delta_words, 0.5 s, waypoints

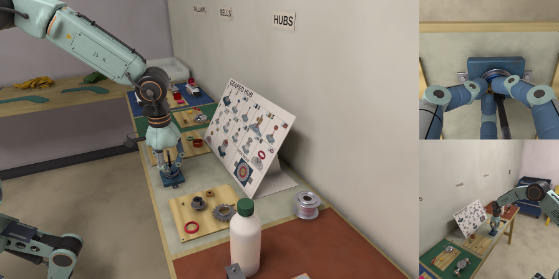R -144 443 642, 1 100 6, 18 -6 98, 6, tips 0 -10 146, 11 5 146, -10 5 146. Base. Camera 490, -3 48 87, 100 6 0

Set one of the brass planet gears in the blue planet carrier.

R right 0 tipaway 0 open 8t500495500i503502500m497502500
